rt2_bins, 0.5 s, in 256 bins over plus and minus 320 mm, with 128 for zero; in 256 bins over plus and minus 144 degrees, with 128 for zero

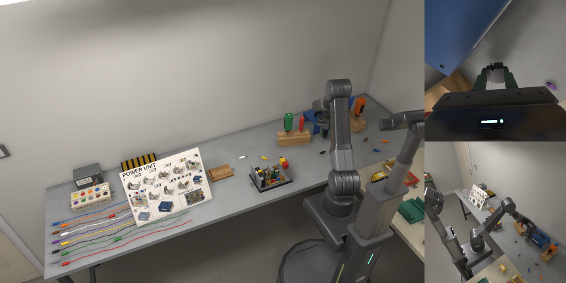R 550 -249 49, -1 0 -100, -68 -74 1, 35. Base. Camera -732 833 1470, 71 -20 -67, -33 -94 -8

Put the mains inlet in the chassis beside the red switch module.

0 116 149 144 128 128 109 197 128 128 128
